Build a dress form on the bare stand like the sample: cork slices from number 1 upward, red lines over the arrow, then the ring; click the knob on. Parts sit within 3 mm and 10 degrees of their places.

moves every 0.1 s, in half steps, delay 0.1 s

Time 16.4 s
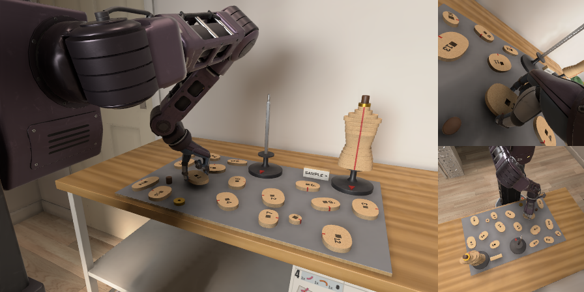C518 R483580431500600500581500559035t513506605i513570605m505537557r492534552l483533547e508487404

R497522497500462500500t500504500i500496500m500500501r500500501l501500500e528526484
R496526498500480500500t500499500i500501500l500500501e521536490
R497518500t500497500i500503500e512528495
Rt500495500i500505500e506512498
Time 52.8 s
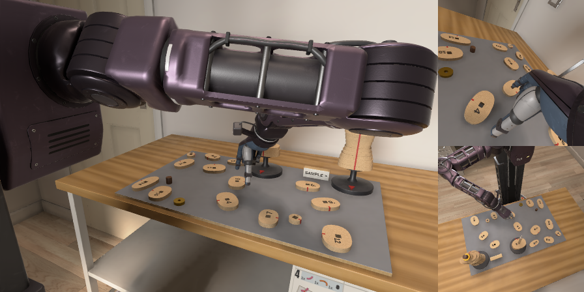C518 R513569406482598496480500598058t512490603i512586605m505537562r492534555l482533550e543508324

hold
R494504500
hold
hold
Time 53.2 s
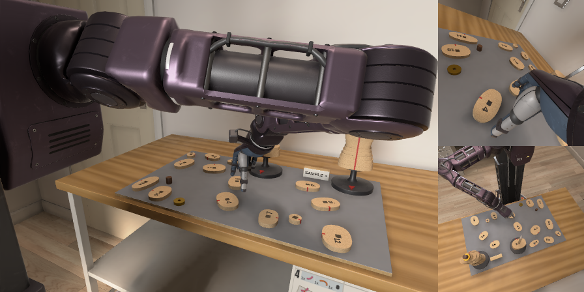C518 R511572405482598496478500597058t512490603i512585605m505537562r492534555l482533550e543509324

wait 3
R487510497
R476524497
R466546494
R468560493t500508501i500495500
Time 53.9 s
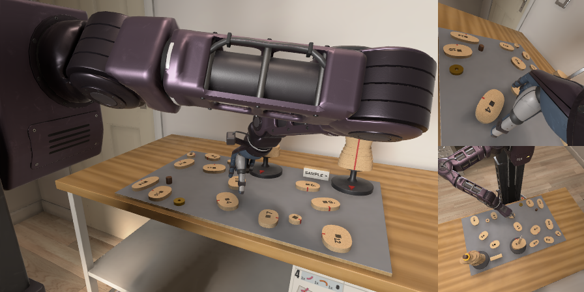C518 R509574404481598496478500597058t512490603i512585605m505537562r492534555l482533550e543510324

R476558494i500495500
R487540497t500507501i500497500
R497520500t500505500i500501499
R499514498t501500500i500502499
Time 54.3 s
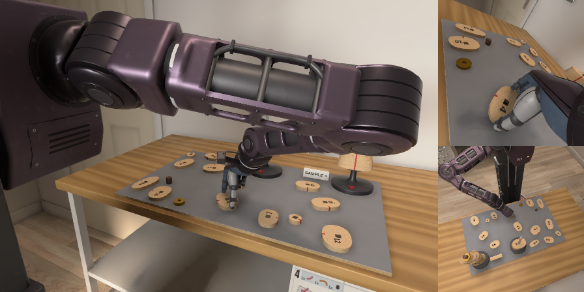C518 R505583404481598496478499597048t513497604i512579607m505537562r492534555l482533550e543514326

Rt501500500i500501499
Rt500504501i500503500
Rt500511501i500497501m500500498r500500499l500500499
R497500500i500492501m500500497r500500498l500500498
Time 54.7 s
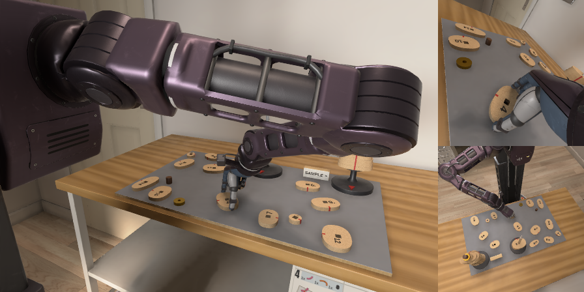C518 R505584404481598497478499597051t513496604i513583606m505537562r492534555l482533550e543515326

R497486500i500489502r500500497l501500498
R498484501t500504501i500494502m500499500r500500499l501500500
R498488501t500499500i500501500m500500502r500500502l500500501
Rt500497500i500502499r500500502
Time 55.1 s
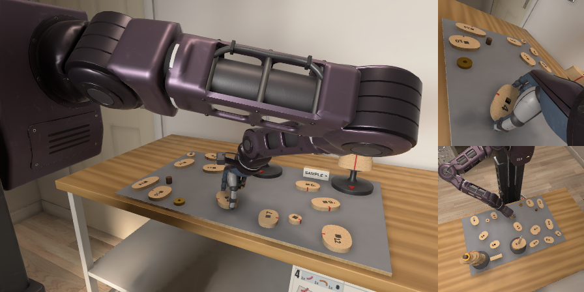C518 R505583403481598496478500597050t513497604i512584605m505536560r492534553l482533548e543514326

Rt500496500i500503499
Rt500493499i500503499l500500501
hold
Ri500503499
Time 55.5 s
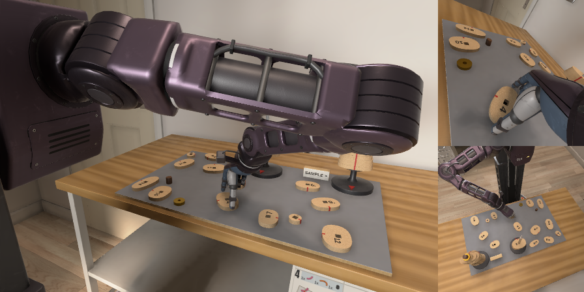C518 R505582403481598495478500597057t513492604i512586605m505537562r492534555l482533549e543514326

Rt500499500m500500501r500500501
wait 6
R497500503
hold
hold
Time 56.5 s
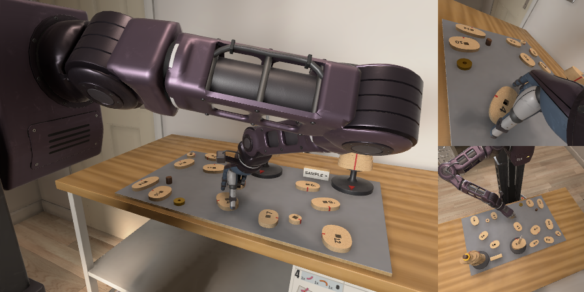C518 R505582404481598495478500597061t513489603i512588604m505537563r492534556l482533550e543514326

hold
R498480501
R501462502
R514442504502504499500
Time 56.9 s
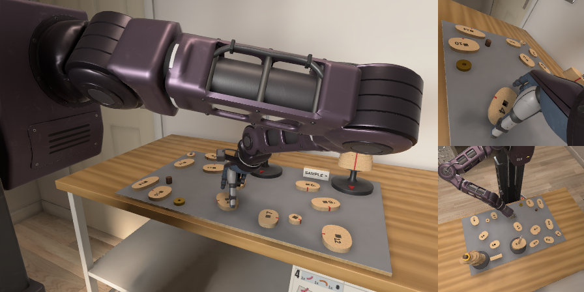C518 R505580404481598495478500598061t513489603i512588604m505537563r492534556l482533550e543514326

R525442505
R521468503500504500500
R507504502
R497518500
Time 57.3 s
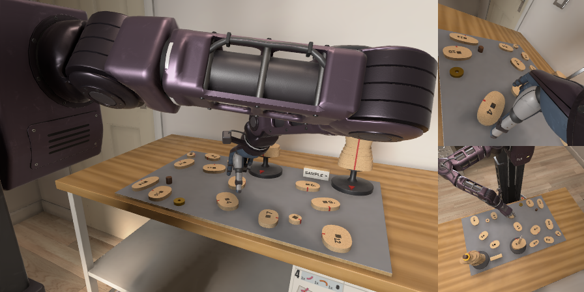C518 R509572404482598496480500598061t513489603i512588604m505537563r492534556l482533550e543509323

hold
hold
hold
R492506499500498500500
R486516499500496500500
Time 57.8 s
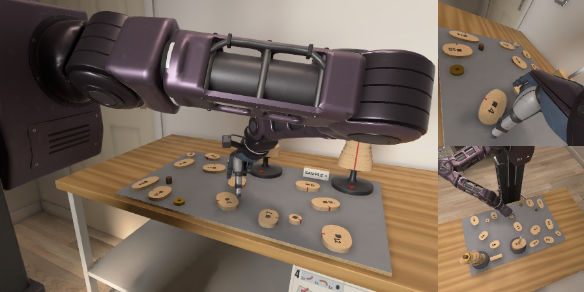C518 R509574404482598496480500598061t513489603i512588604m505537563r492534556l482533550e543510324

R480536498500496500500
R482550497500496500500t500507501i500495501
R485550497e500518516
R493534498500498500500i500495501e500508513
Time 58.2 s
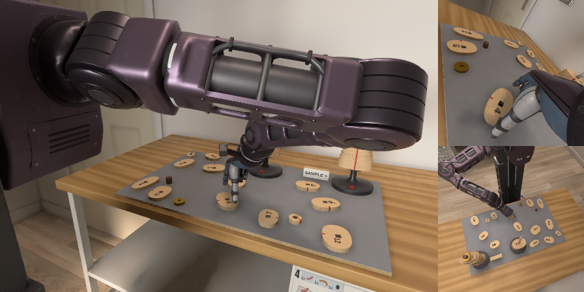C518 R506580404481598496478500597059t513490603i512587605m505537563r492534556l482533550e543513326

R497516500
Rt500501502i500501500
Rt500507502i500496501m500500498r500500498l500500499
Rt500508502i500494501m500500497l500500498
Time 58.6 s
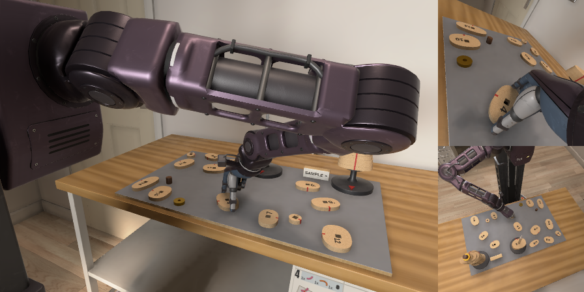C518 R505584404481598496477500597054t513493604i512583606m505537563r492534556l482533550e543514327

Rt500510502i500490501r500500497l501500498
R498496501500498500500t500511502i501489501m500500497l501500498
R497486503500494500500t500513502i501488501r500500498l501500498
R497478503502486499500t500515502i501487501m500500497r500500498l500500498
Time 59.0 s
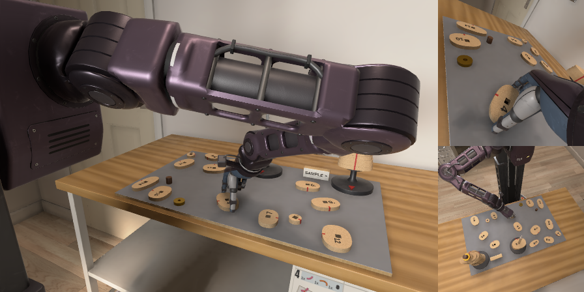C518 R505584403481598495476500597052t513494605i512581606m505537559r492534553l482533548e543514327

R496476501502472499500i500486501r500500498l500500498
R494482502502460499500
R493488504502450499500m500500498r500500498l500500498
R493492504502444499500
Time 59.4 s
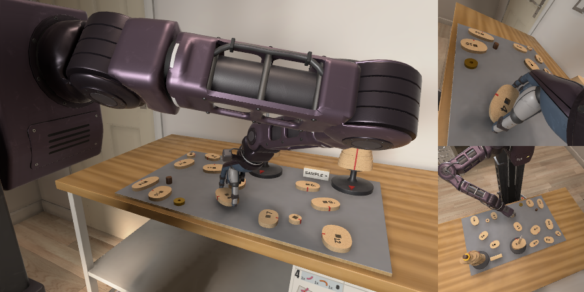C518 R505581404483598493461500592051t512495605i513581606m505537557r492534551l482533546e543513328

R494494502502438499500
R496496501499434498500m500500498r499501498l500501499
R496500501499430498500
R498502501500428500500
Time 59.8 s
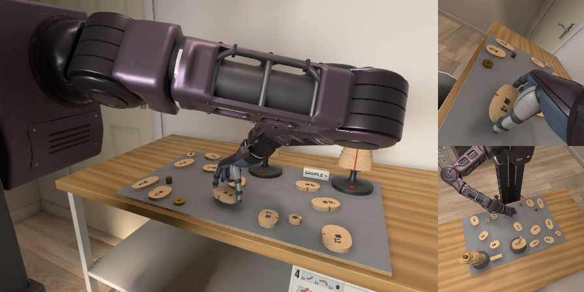C518 R504580404487598488429500570051t512495605i512581605m505537555r492534549l482533544e543515334

R500506500498428501500t501514502m500501499r500501499l500501499
R500508500498436501500
R500514500497446500500
R500518500497462500500t500507501i500493501e494510539
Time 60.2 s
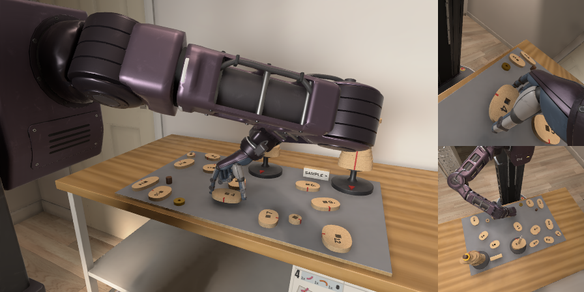C518 R505581404494598483405499531051t513495605i512581605m505538553r492535547l482535543e542520345

R500520500499480498500t499500500i500500501m500499500
R499516498499492498500t500498500i500502500
Rt500496499i500503499
R497502500t500497499i500505498m500500503r500500501l500499501
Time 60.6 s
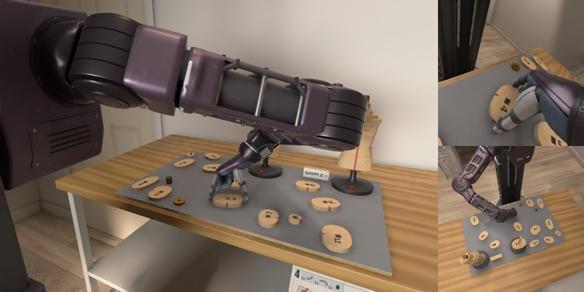C518 R505584403497598481401500513055t512492604i512583606m505537553r492535547l482535543e541522350

Rt500497499i500508497m500500505r500499503l500499503
Ri501508497m500499506l501498504
Rt500499500i500505499m500500505r500499506l501499504
Rm500500504l500500503
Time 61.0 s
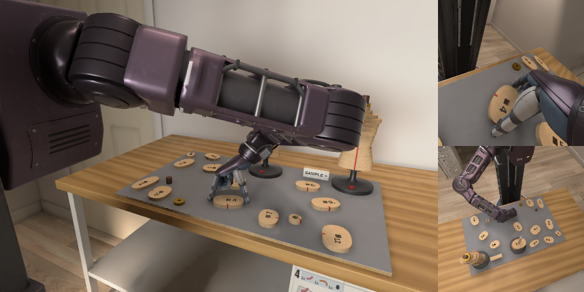C518 R505585404497598481401500513059t512489603i513587605m505536558r492534550l482533546e541522350

Rl500500503
Ri500501500m500500502r500500502
hold
Rl500500501
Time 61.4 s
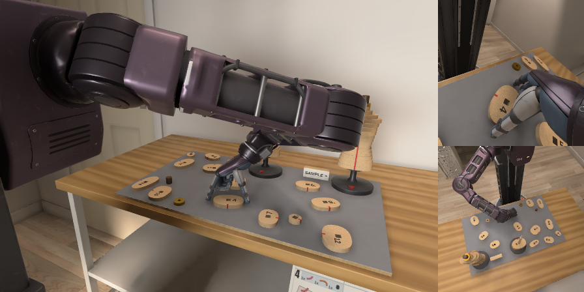C518 R505584404497598481401500513061t512489603i512590604m505536562r492534555l482533549e541522350

hold
hold
R497484500500504500500
R498468501500512500500
R500456500500532500500
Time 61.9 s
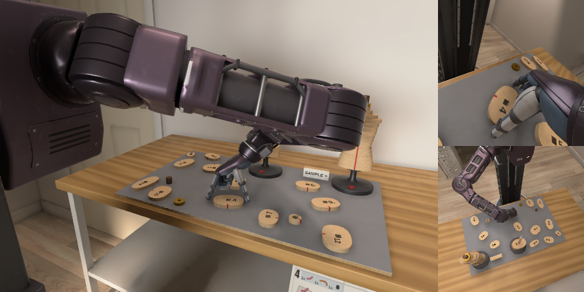C518 R505583404497598481401500515060t512489603i512589604m505536562r492534555l482533550e541522350

R504456499497554500500
R506464498494570502500
R509474498495576504500t500505501i500495501
R509480498495576504500t500512501i500488501
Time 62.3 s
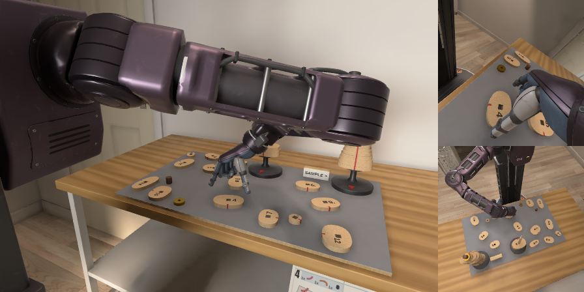C518 R506575404489598481413500549060t513489603i512588604m505536562r492534555l482533550e543517342

R512482498494576505500t500508501i500492501
R512486498495576507500t500506500i500498499
R513488497496574508500i500501500
R513492497496570508500t500507501i500495501m500500499l501500499
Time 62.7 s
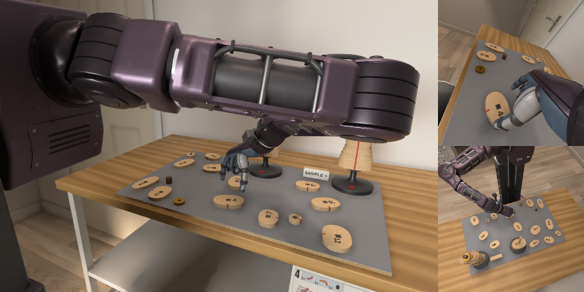C518 R508572403478597486447500585045t513500604i512579605m505536562r492534555l482533550e544512330

R513494497496568511500t500501500i500499500m500501500l501500500
R510496497496562511500t500505500i500495500m500500499
R509498498499556511500t500509500i500492500m500500498r500500498l500500498
R506504498499548508500t501514500i501487500m500500497
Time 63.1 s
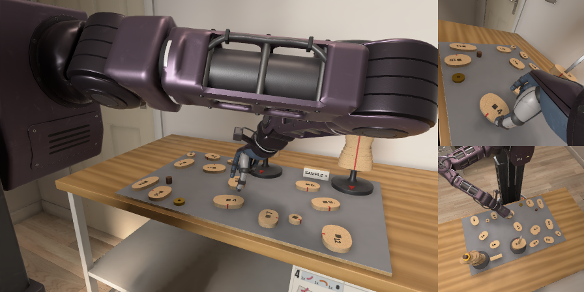C518 R511571403466594497493500600035t513507605i513573606m505537561r492534555l482533549e542507320

R503510497501538507500t500495500i500504500m500500501r500500501l500500501
R496514498500524506500
R493514501500512503500i500509499
R493510501i500503499m500500501
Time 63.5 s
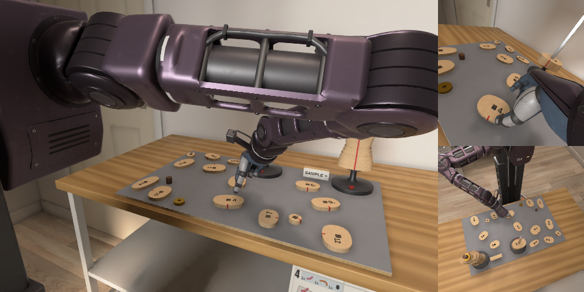C518 R511573403463593504510500599039t513504605i513575606m505537562r492533555l482533550e542507319

R496504501500502500500
hold
hold
hold
R493506501
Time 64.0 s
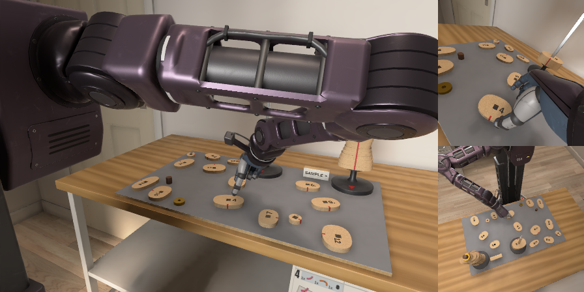C518 R510574403463593505512500599043t513501605i513577605m505537562r492534556l482533550e542507319

R484516500500502500500
R477536501
R476550502500502500500t500504500i500494500
R483548501
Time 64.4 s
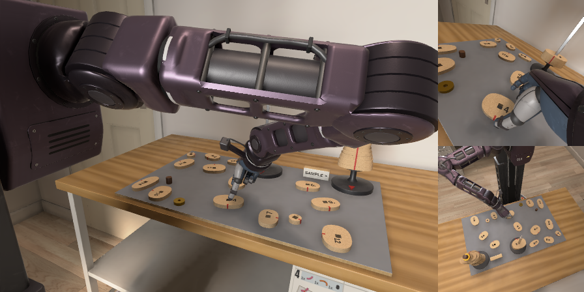C518 R508578403463593505513500599042t513502605i513577605m505537562r492534556l482533550e542509320

R490536501i500494500
R497518500t500503500i500494500
Rt500503500i500495500
Ri500498500
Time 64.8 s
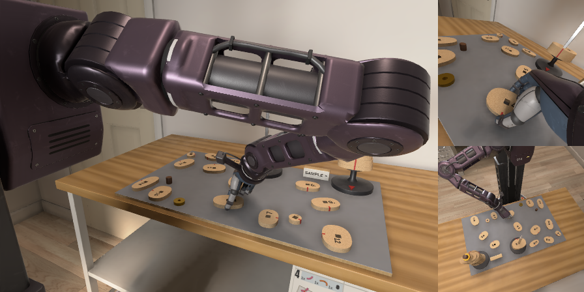C518 R506584403463593505513500599034t513506605i513569605m505537562r492534556l482533550e542513323

Rt500503500i500496500r500500499l500500499
Rt500508500i501491499m500500498r500500498l500500498
R498490501t500513499i501486498m500500497r500500497
R500474506l501500498
R506444516500502500500t500515499i501486499m500500497r500500498l501500498
R514414532500506500500r500500498
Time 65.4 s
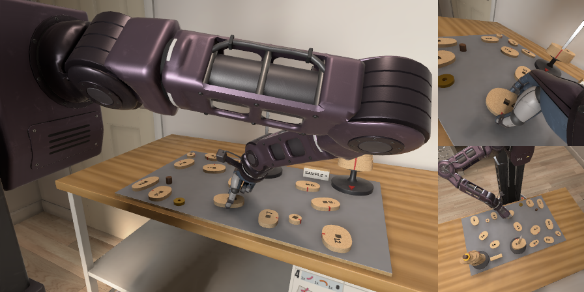C518 R507581403463593505513500599032t513507605i513567605m505537559r492534553l483533548e542511322

R523390549499510498500t501514499m500500497r500500498l500500498
R527382561499512498500i501486498r500500498l500500498
R531380568500512500500e509484532
R535382570500512500500m500500498r500500498l500500498e509484542
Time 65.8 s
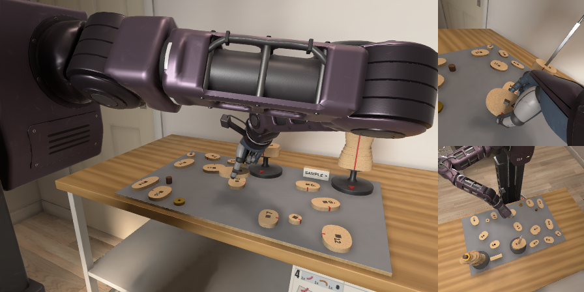C518 R512561413464593507520500598032t513507605i512567606m505537556r492533550l482533545e543507325

R538382570500512500500e510482549
R538384570500512500500
R541384573501514502500i502486498m500501498r500501499l500501499
R542386575501514502500
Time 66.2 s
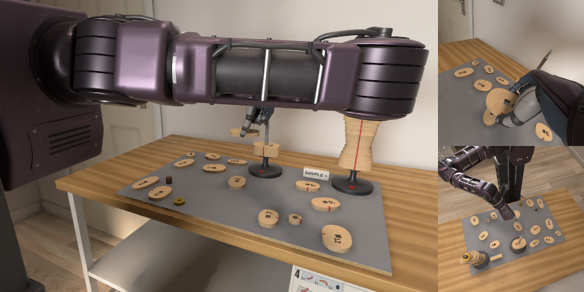C518 R518541425464593509526500596032t513507605i512567605m505537555r492533549l482533544e545505333

R547394578502514499500
R555402584502516499500
R556430586502516499500r499501499l500501499
R555468581502516499500
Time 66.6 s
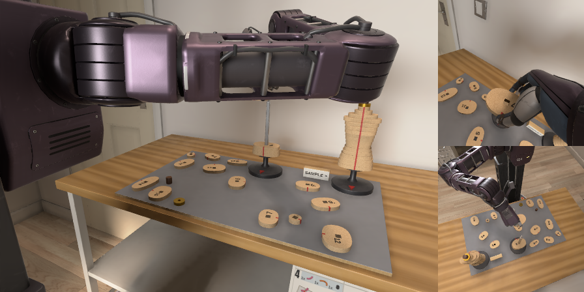C518 R529519442464592514536500593033t513507605i513567606m505538553r492534548l482534543e544500353

R547498565500514497500
R532516541500512497500
R518516521
hold
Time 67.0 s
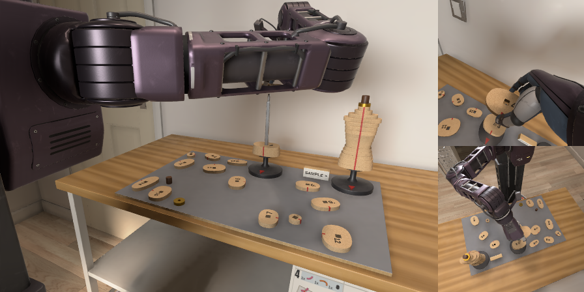C518 R537518453466593516544501590033t513507605i513567606m505538553r491535547l482535543e542500361

hold
hold
hold
R497500500
R497504500500502500500
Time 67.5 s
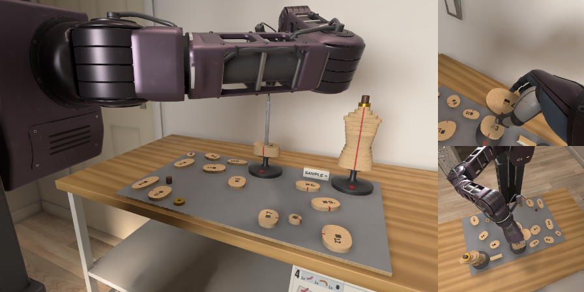C518 R538519454467593517544500590033t513507605i513567606m505538553r491535547l482535543e542500361

R497510500500506500500
R497518500
R496526498
R497530500
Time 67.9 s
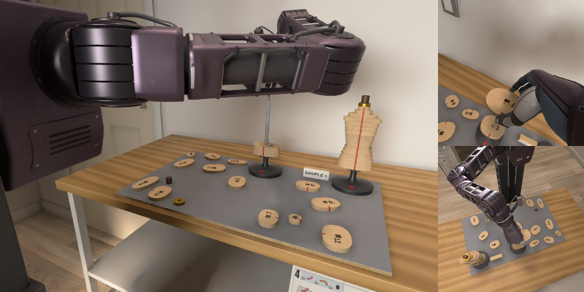C518 R538521454467593517547500588033t513507605i513567606m505538553r491535547l482535543e542501361

R497532500
R497530500
R497530497
R497536497e502508490
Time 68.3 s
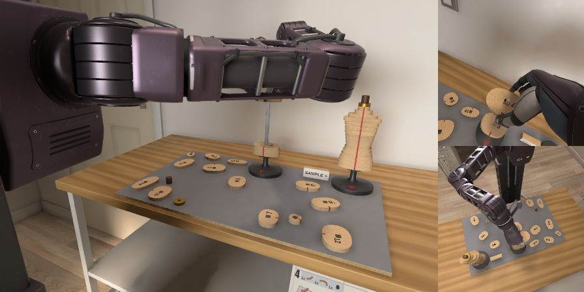C518 R538528454467593517547500588033t513506605i513567605m505538553r491535547l482535543e542504360

R497550500
R497568500
R497584500
R497594500
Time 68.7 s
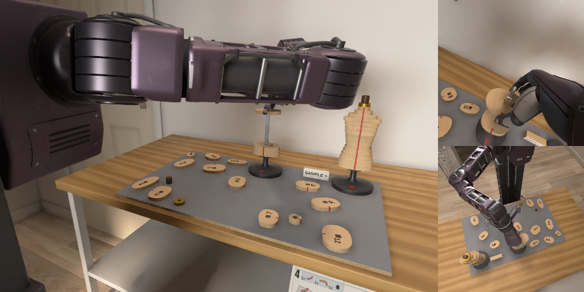C518 R538538454467593517547500588033t513506605i513567605m505538553r491535547l482535543e542507359

R497594500
R497582500
R497568500
R497548500t500507500i500493499r500501500
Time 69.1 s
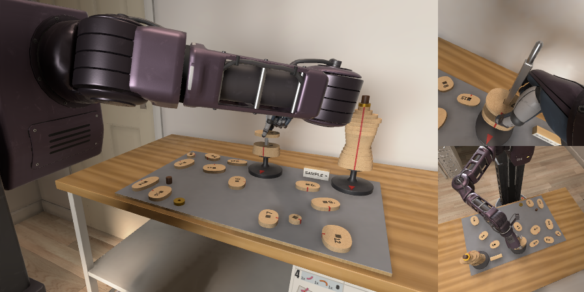C518 R538557454467593517547500588033t513506605i513567605m505538553r491535547l482535543e542515358

R497532500t500501500i500501500r500500499
R499518498t500498500i500502500r500499500
Rt500496500i500504500r500499500
Rt500492500i500511500m500499502r500500501l500500501
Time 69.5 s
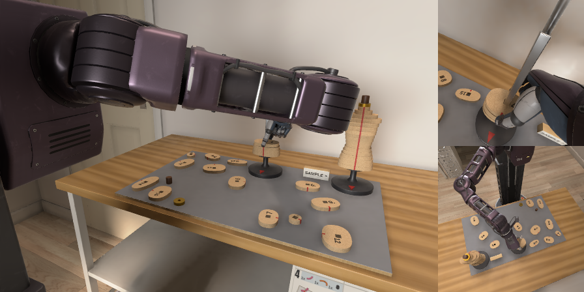C518 R538561454467593517547500588036t513504605i513569605m505538553r491535547l482535542e541517358

R497498500m500500505r500501504l500499502
Rt500498500i500506500m500500505r500499504l501498505
Rt500502500m500500505r500499503l500499503
Rm500500504r500498503
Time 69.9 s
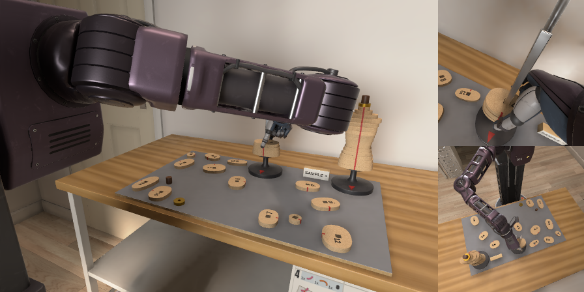C518 R538561454467593517547500588047t513499605i513579606m505537558r492534551l482533546e541517358

Rm500499504l500500501
R497496497r500500502
Rm500500501l500500501
Rr500500501l500500501
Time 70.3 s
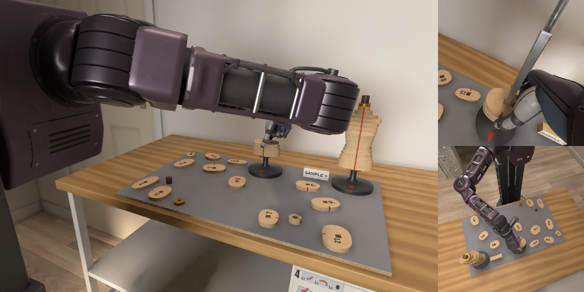C518 R538561454467593517547500588045t513500605i513579606m505536562r492533553l482533547e541517358

R497498500r500500501l500500501
Rr500500501l501500501
R499498498l501500501
R509490492r500501501l500500501
R520478483500496500500l500500501
R531464466499486498500
